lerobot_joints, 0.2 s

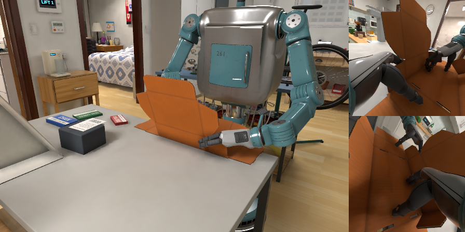R joints 25 19 -39 104 32 -68 -8, 437 -48 16, 1 1 -100, 63 78 2, 88, tips 15 -5 124, 21 99 126, 4 98 125. L joints 29 23 -18 66 97 -67 -29, 487 133 38, -32 -75 -58, -86 49 -15, 96, tips 15 12 123, 21 -107 124, 4 -106 126. Torso joints 331. Base. Camera 1199 476 415, -76 -56 -34, -60 80 1
{"right_j1.pos": 24.6, "right_j2.pos": 18.7, "right_j3.pos": -39.4, "right_j4.pos": 103.9, "right_j5.pos": 31.7, "right_j6.pos": -67.8, "right_j7.pos": -8.0, "right_grip.pos": 92, "right_thumb_x.pos": 15.3, "right_thumb_y.pos": -4.8, "right_thumb_z.pos": 124.3, "right_index_x.pos": 21.4, "right_index_y.pos": 98.6, "right_index_z.pos": 125.9, "right_middle_x.pos": 4.0, "right_middle_y.pos": 98.3, "right_middle_z.pos": 124.9, "left_j1.pos": 28.9, "left_j2.pos": 22.9, "left_j3.pos": -17.8, "left_j4.pos": 65.5, "left_j5.pos": 96.9, "left_j6.pos": -67.2, "left_j7.pos": -28.7, "left_grip.pos": 100, "left_thumb_x.pos": 14.8, "left_thumb_y.pos": 12.2, "left_thumb_z.pos": 123.0, "left_index_x.pos": 20.5, "left_index_y.pos": -106.6, "left_index_z.pos": 123.9, "left_middle_x.pos": 3.8, "left_middle_y.pos": -106.4, "left_middle_z.pos": 125.7, "t1.pos": 330.6, "forward.pos": 0.0, "left.pos": 0.0, "turn_left.pos": 0.0}

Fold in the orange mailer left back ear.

{"right_j1.pos": 24.2, "right_j2.pos": 18.7, "right_j3.pos": -39.6, "right_j4.pos": 103.1, "right_j5.pos": 31.8, "right_j6.pos": -66.9, "right_j7.pos": -8.6, "right_grip.pos": 76, "right_thumb_x.pos": 15.3, "right_thumb_y.pos": 1.2, "right_thumb_z.pos": 125.3, "right_index_x.pos": 21.4, "right_index_y.pos": 98.5, "right_index_z.pos": 125.9, "right_middle_x.pos": 4.7, "right_middle_y.pos": 100.4, "right_middle_z.pos": 125.2, "left_j1.pos": 27.0, "left_j2.pos": 22.4, "left_j3.pos": -16.0, "left_j4.pos": 66.5, "left_j5.pos": 99.3, "left_j6.pos": -68.9, "left_j7.pos": -39.3, "left_grip.pos": 100, "left_thumb_x.pos": 15.3, "left_thumb_y.pos": 11.5, "left_thumb_z.pos": 122.7, "left_index_x.pos": 21.6, "left_index_y.pos": -104.9, "left_index_z.pos": 124.8, "left_middle_x.pos": 3.7, "left_middle_y.pos": -106.3, "left_middle_z.pos": 125.8, "t1.pos": 330.2, "forward.pos": 0.0, "left.pos": -0.2, "turn_left.pos": 0.0}
